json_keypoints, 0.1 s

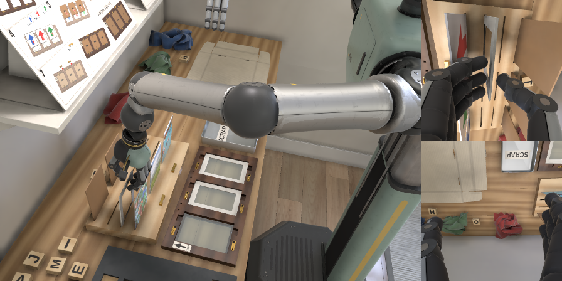R 530 -280 408, 0 0 -100, 0 100 0, 126, tips 0 -75 145, 23 74 147, 0 74 147, -23 74 147. L 681 251 158, 17 -1 -99, 99 -4 17, 12, tips 0 15 144, 23 -14 147, 0 -14 146, -23 -15 146. Base. Camera 414 912 963, 6 -73 -68, -99 -15 8
{"right": {"points": [530.6, -279.5, 527.8, 530.2, -352.7, 407.9, 530.3, -206.6, 407.7], "thumb": [0.0, -75.3, 145.1], "index": [23.0, 73.6, 146.7], "middle": [0.0, 73.6, 146.7], "ring": [-23.0, 73.6, 146.7]}, "left": {"points": [660.6, 252.3, 276.3, 696.3, 250.6, 160.6, 664.7, 252.0, 155.3], "thumb": [0.0, 15.4, 144.3], "index": [23.0, -14.2, 146.6], "middle": [0.0, -14.4, 146.5], "ring": [-23.0, -14.7, 146.5]}, "base": [0.0, 0.0, 0.000]}

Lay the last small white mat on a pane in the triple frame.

{"right": {"points": [530.4, -279.5, 527.9, 530.1, -352.7, 408.0, 530.2, -206.6, 407.8]}, "left": {"points": [660.8, 252.0, 276.4, 696.6, 250.2, 160.7, 665.0, 251.7, 155.4], "thumb": [0.0, 14.6, 144.9], "index": [23.0, -12.9, 146.7], "middle": [0.0, -13.0, 146.5], "ring": [-23.0, -13.3, 146.5]}, "base": [-0.1, -0.1, 0.000]}
